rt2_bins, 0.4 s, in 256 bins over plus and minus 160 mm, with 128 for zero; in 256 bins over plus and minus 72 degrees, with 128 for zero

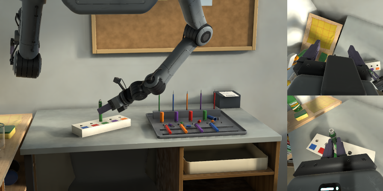R 344 25 91, 42 76 -50, 87 -49 0, 14. L 466 368 326, 40 19 -90, 17 -98 -12, 94. Base. Camera -1459 81 579, 96 -13 -23, -14 -99 0

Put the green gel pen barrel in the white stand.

0 128 128 113 128 128 128 231 128 128 128 128 128 128 0 128 128 128
